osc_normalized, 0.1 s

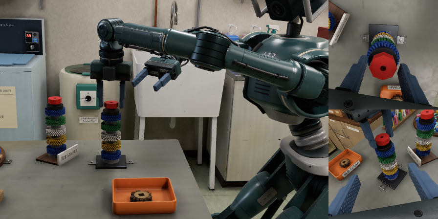R 467 -51 218, 63 65 -42, 72 -70 0, 77. L 575 56 187, 0 -3 -100, -98 18 0, 49. Base. Camera 591 1238 520, -14 -95 -28, -99 13 4

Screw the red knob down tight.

[0.000, 0.000, 0.000, 0.000, 0.000, 0.000, -0.40, 0.002, -0.003, 0.001, 0.004, 0.011, 0.364, 0.11, 0.000, 0.000, 0.000]
